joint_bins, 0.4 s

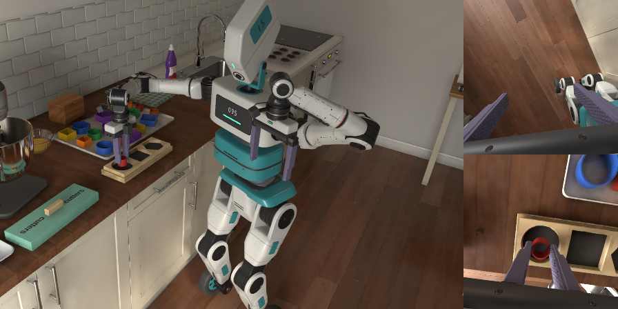R joints 82 55 -72 103 88 -102 117, 459 -283 68, 0 0 -100, -94 -34 0, 35. L joints 163 65 -124 104 -54 116 -141, 320 361 311, 0 0 -100, 0 -100 0, 128. Torso joints 376. Base. Camera 1234 1130 1017, -61 -62 -50, -74 66 8

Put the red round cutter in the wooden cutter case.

124 129 127 129 125 132 128 52 128 128 128 128 128 128 128 255 128 128 128 128
